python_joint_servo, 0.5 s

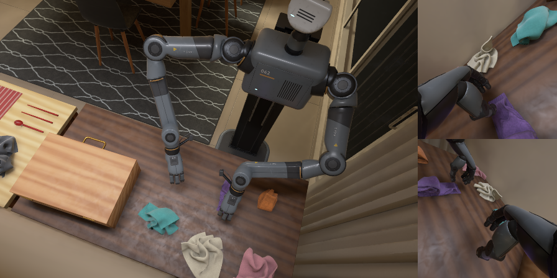R joints 57 87 -106 110 -3 -8 86, 496 -283 905, 2 1 -100, 87 50 2, 52, tips 17 13 124, 27 81 125, 6 81 125, -16 81 121. L joints 56 28 -91 88 20 -63 95, 559 -28 859, -3 0 -100, -100 3 3, 38, tips 17 -22 123, 26 -75 124, 6 -76 124, -15 -77 121. Torso joints 772. Base. Camera 861 -95 2074, -45 -9 -89, -34 94 8
right.servo_j([0.998, 1.510, -1.851, 1.916, -0.049, -0.139, 1.502])
right.gripper.move(0.052)
right.move_thumb(0.017, 0.013, 0.124)
right.move_index(0.027, 0.081, 0.125)
right.move_middle(0.006, 0.081, 0.125)
right.move_ring(-0.016, 0.081, 0.121)
left.servo_j([0.974, 0.484, -1.580, 1.533, 0.356, -1.102, 1.657])
left.gripper.move(0.038)
left.move_thumb(0.017, -0.022, 0.123)
left.move_index(0.026, -0.075, 0.124)
left.move_middle(0.006, -0.076, 0.124)
left.move_ring(-0.015, -0.077, 0.121)
torso.move(0.772)
base.move(0.000, 0.000, 0.000)

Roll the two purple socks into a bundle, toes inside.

right.servo_j([0.995, 1.509, -1.848, 1.914, -0.051, -0.139, 1.503])
left.servo_j([0.951, 0.438, -1.617, 1.415, 0.338, -1.005, 1.663])
left.gripper.move(0.043)
left.move_thumb(0.017, -0.017, 0.124)
left.move_index(0.026, -0.076, 0.125)
left.move_middle(0.006, -0.076, 0.125)
